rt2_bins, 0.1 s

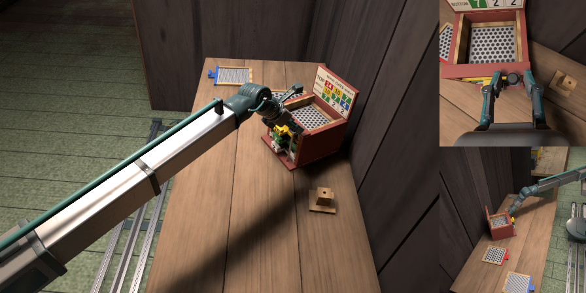R 768 779 186, 60 37 -71, 53 -85 0, 41. Base. Camera 618 -25 868, -8 71 -70, 99 11 -1

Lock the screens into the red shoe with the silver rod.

0 125 126 131 128 128 128 136 128 128 128
